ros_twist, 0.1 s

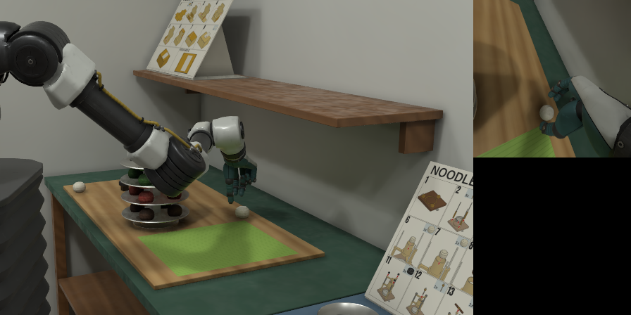R 494 -554 79, 4 0 -100, 94 -33 3, 52, tips 15 13 125, 23 81 126, 6 81 125, -10 40 66, -21 39 59. Base. Camera -1116 -495 540, 98 -4 -22, -4 -100 1

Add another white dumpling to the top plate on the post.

twist: {linear: {x: 0.023, y: -0.064, z: 0.005}, angular: {x: -0.02, y: 0.04, z: 0.22}}
gripper: {position: 0.052}
thumb: {thumb_x: 0.000, thumb_y: 0.000, thumb_z: 0.000}
index: {index_x: 0.000, index_y: 0.000, index_z: 0.000}
middle: {middle_x: 0.000, middle_y: 0.000, middle_z: 0.000}
ring: {ring_x: 0.000, ring_y: 0.000, ring_z: 0.000}
little: {little_x: 0.000, little_y: 0.000, little_z: 0.000}
cmd_vel: {linear: {x: 0.000, y: 0.000}, angular: {z: 0.00}}
